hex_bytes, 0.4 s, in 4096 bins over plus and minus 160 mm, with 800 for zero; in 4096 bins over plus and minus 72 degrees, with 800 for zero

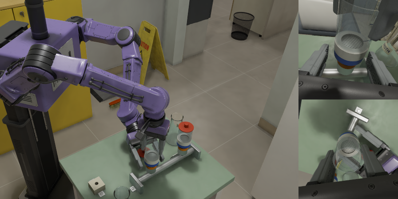R 42 782 731, 1 100 0, -95 1 31, 52. L 40 859 735, 43 31 -85, -89 -1 -45, 76. Base. Camera 955, 2 62 79, 100 -4 0

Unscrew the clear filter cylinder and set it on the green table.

8008008008008008008278077FE7FF800800800580800800800
